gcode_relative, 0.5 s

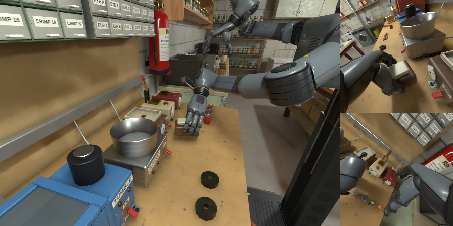R 488 -15 336, 0 0 -100, 100 0 0, 96, tips 17 -13 122, 29 106 124, 6 107 125, -18 107 121. L 560 268 72, 28 12 -95, 25 -97 -4, 64, tips 17 -8 124, 27 -88 125, 6 -89 124, -16 -89 121. Camera 443 871 420, 27 -86 -43, -95 -31 1

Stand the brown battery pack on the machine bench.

T2 G91 G1 X-37.6 Y19.1 Z-4.8 A0.2 B-0.4 C-6.7 S49.5
T2 M100 (thumb) -0.5 2.2 1.0
T2 M100 (index) 0.0 -1.5 1.4
T2 M100 (middle) 0.0 -1.3 0.9
